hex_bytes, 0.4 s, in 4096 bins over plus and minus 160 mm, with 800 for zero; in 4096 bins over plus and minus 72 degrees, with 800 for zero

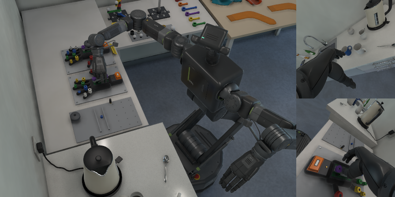R -209 1313 1181, 0 100 0, 18 0 -98, 20, tips 12 34 122, 24 68 125, 6 68 125, -10 40 66, -22 39 60. L 356 1052 479, 0 100 0, 83 0 55, 96, tips 15 12 123, 21 -106 124, 4 -106 125, -13 -107 122, -28 -104 102. Base. Camera 2250, 3 78 62, 100 -4 0

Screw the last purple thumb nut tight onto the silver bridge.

8867417F6800800800B0B81B7B881280080080080080080080080080080080080080C8197F48008008000008008008008008008008008008008008008008008008008047FE7FF
